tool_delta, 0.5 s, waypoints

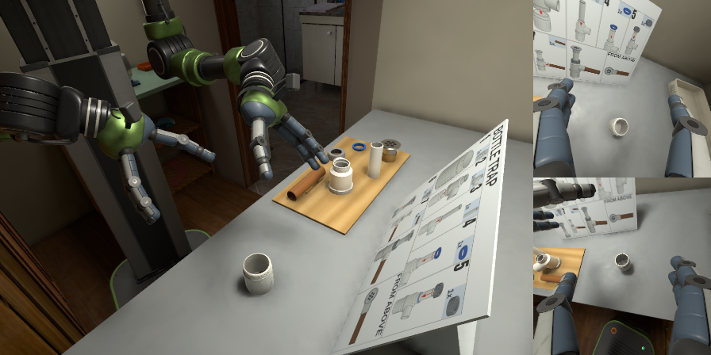R -172 296 412, 65 71 -27, -49 12 -86, 126, tips 0 -75 146, 12 74 147, -12 74 147. L 17 295 433, 40 61 -69, -62 -38 -69, 126, tips 0 75 145, 12 -74 147, -12 -74 147. Base. Camera 544, -6 59 81, 100 10 0

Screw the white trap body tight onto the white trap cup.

R500500501 L500499501 B582521503
